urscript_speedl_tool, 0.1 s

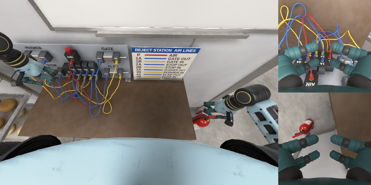R 391 544 163, 0 100 0, -95 0 31, 20, tips 19 -18 109, 19 18 109, -19 18 109, -19 -18 109. L -429 413 277, 0 100 3, -100 0 -7, 20, tips 19 18 109, 19 -18 109, -19 -18 109, -19 18 109. Base. Head 1 62. Camera 676, 0 88 47, 100 0 0

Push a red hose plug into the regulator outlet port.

speedl(in_tool([0.000, 0.000, 0.000, 0.00, 0.00, 0.00]), a=5) # right
rq_move(208) # right
set_thumb([0.000, 0.000, 0.000]) # right
set_index([0.000, 0.000, 0.000]) # right
set_middle([0.000, 0.000, 0.000]) # right
set_ring([0.000, 0.000, 0.000]) # right
speedl(in_tool([0.150, 0.070, -0.004, -0.03, 0.04, -0.13]), a=5) # left
rq_move(210) # left
set_thumb([0.000, 0.000, 0.000]) # left
set_index([0.000, 0.000, 0.000]) # left
set_middle([0.000, 0.000, 0.000]) # left
set_ring([0.000, 0.000, 0.000]) # left
set_base([0.000, 0.000, 0.00])
set_head([0.00, 0.00])
